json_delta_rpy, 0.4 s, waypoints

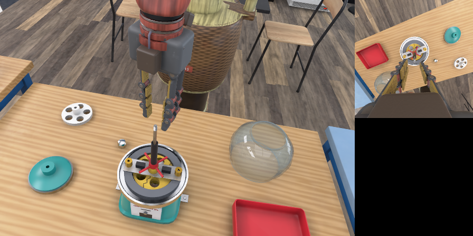R 712 39 1061, 0 1 -100, -20 -98 -1, 36. Base. Camera 1051 134 1422, -68 -11 -73, -26 96 9

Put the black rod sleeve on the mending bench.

{"arm": {"position": {"x": 4.6, "y": -4.0, "z": -88.1}, "rotation": {"roll": -0.4, "pitch": -0.5, "yaw": 0.0}}, "base": {"forward": 0.2, "left": -0.6, "turn_left": 0.0}}
